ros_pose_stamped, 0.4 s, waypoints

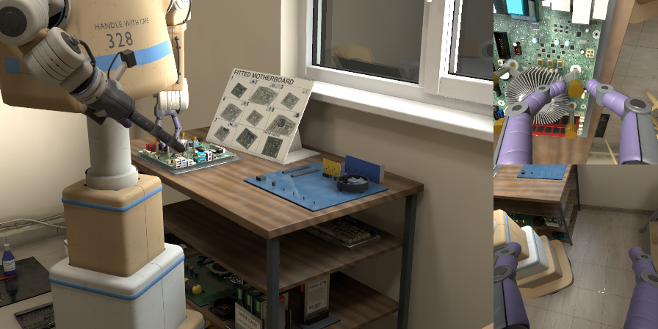R 323 -312 369, 19 74 -65, 93 -35 -12, 126, tips 0 -74 146, 0 74 147. L -175 552 80, 0 0 -100, -35 -94 0, 23, tips 0 20 146, 0 -19 146. Base. Camera 921 -1224 651, -39 87 -30, 91 41 -1
right_pose: {position: {x: 0.3233, y: -0.3121, z: 0.3693}, orientation: {x: -0.760, y: -0.497, z: -0.311, w: 0.281}}
right_gripper: {position: 0.1261}
right_thumb: {thumb_x: 0.0000, thumb_y: -0.0744, thumb_z: 0.1461}
right_index: {index_x: 0.0000, index_y: 0.0736, index_z: 0.1467}
left_pose: {position: {x: -0.1749, y: 0.5518, z: 0.0795}, orientation: {x: 0.984, y: -0.180, z: -0.002, w: 0.000}}
left_gripper: {position: 0.0227}
left_thumb: {thumb_x: 0.0000, thumb_y: 0.0201, thumb_z: 0.1457}
left_index: {index_x: 0.0000, index_y: -0.0192, index_z: 0.1459}
base: {forward: 0.0000, left: 0.0000, turn_left: 0.000}

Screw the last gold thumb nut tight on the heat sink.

right_pose: {position: {x: 0.3232, y: -0.3120, z: 0.3693}, orientation: {x: -0.760, y: -0.497, z: -0.310, w: 0.282}}
left_pose: {position: {x: -0.1745, y: 0.5516, z: 0.0803}, orientation: {x: 0.963, y: 0.268, z: -0.002, w: 0.000}}
left_gripper: {position: 0.0236}
left_thumb: {thumb_x: 0.0000, thumb_y: 0.0193, thumb_z: 0.1456}
left_index: {index_x: 0.0000, index_y: -0.0203, index_z: 0.1469}
